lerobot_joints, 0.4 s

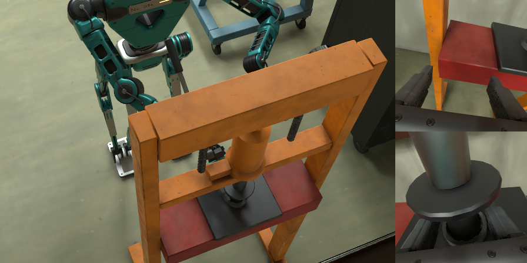R joints 63 -9 -63 36 -14 -33 -110, 747 50 61, 94 16 -31, 17 -99 0, 70. L joints 26 50 -33 117 15 -61 -131, 555 270 71, 87 0 -50, 0 -100 0, 86. Torso joints 220. Camera 1403 -442 1803, -45 23 -86, 38 92 4
{"right_j1.pos": 63.3, "right_j2.pos": -9.0, "right_j3.pos": -63.2, "right_j4.pos": 36.1, "right_j5.pos": -13.8, "right_j6.pos": -32.6, "right_j7.pos": -109.9, "right_grip.pos": 75, "left_j1.pos": 25.5, "left_j2.pos": 50.3, "left_j3.pos": -32.7, "left_j4.pos": 116.9, "left_j5.pos": 15.2, "left_j6.pos": -60.5, "left_j7.pos": -130.9, "left_grip.pos": 92, "t1.pos": 220.3}

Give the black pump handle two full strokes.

{"right_j1.pos": 58.2, "right_j2.pos": -0.3, "right_j3.pos": -63.7, "right_j4.pos": 57.4, "right_j5.pos": -12.0, "right_j6.pos": -43.0, "right_j7.pos": -112.8, "right_grip.pos": 75, "left_j1.pos": 25.5, "left_j2.pos": 50.3, "left_j3.pos": -32.7, "left_j4.pos": 116.9, "left_j5.pos": 15.3, "left_j6.pos": -60.5, "left_j7.pos": -130.9, "left_grip.pos": 92, "t1.pos": 220.3}
